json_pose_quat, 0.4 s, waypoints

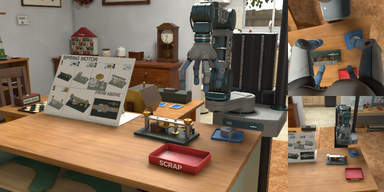R 455 -52 187, 0 0 -100, 81 59 0, 112, tips 0 -64 158, 67 0 158, 0 67 158, -67 0 158. Base. Camera 1602 384 423, -84 -50 -23, -51 86 -1
{"arm": {"position": [0.455, -0.052, 0.187], "rotation": [0.002, -0.452, -0.892, 0.001], "gripper": 0.112, "thumb": [0.000, -0.064, 0.158], "index": [0.067, 0.000, 0.158], "middle": [0.000, 0.067, 0.158], "ring": [-0.067, 0.000, 0.158]}, "base": [0.000, 0.000, 0.000]}

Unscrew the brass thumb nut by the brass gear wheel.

{"arm": {"position": [0.508, -0.053, 0.178], "rotation": [-0.003, -0.684, -0.730, 0.000], "gripper": 0.077, "thumb": [0.000, -0.045, 0.158], "index": [0.048, 0.000, 0.158], "middle": [0.000, 0.048, 0.158], "ring": [-0.048, 0.000, 0.158]}}
